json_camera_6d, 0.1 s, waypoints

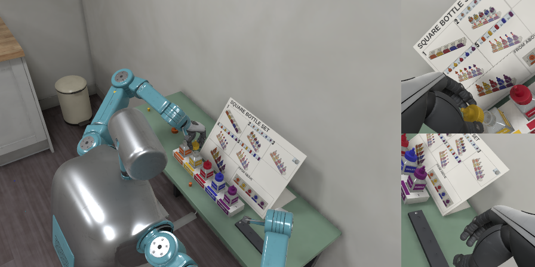R 232 318 1082, -6 75 66, 51 -54 67, 25, tips 15 27 124, 24 67 125, 6 66 125. L -22 46 1385, -7 75 66, -75 40 -53, 25, tips 15 -26 124, 24 -65 126, 6 -66 125. Base. Camera 1092, 6 -75 -66
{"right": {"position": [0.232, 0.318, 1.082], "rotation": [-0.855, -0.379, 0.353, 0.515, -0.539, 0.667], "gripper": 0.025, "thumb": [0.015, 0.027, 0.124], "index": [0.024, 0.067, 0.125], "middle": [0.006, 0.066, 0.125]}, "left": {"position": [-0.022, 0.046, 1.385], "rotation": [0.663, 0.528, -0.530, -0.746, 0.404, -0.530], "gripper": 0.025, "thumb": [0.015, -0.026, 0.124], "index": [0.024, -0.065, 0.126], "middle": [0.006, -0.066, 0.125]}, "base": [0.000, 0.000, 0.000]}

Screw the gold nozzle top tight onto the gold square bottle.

{"right": {"position": [0.232, 0.318, 1.082], "rotation": [-0.855, -0.380, 0.353, 0.514, -0.540, 0.666], "gripper": 0.025, "thumb": [0.015, 0.027, 0.125], "index": [0.024, 0.067, 0.125], "middle": [0.006, 0.067, 0.125]}, "left": {"position": [-0.018, 0.057, 1.389], "rotation": [0.704, 0.504, -0.501, -0.708, 0.433, -0.558], "gripper": 0.010, "thumb": [0.017, -0.047, 0.118], "index": [0.023, -0.055, 0.123], "middle": [0.006, -0.056, 0.121]}, "base": [0.000, 0.000, 0.000]}
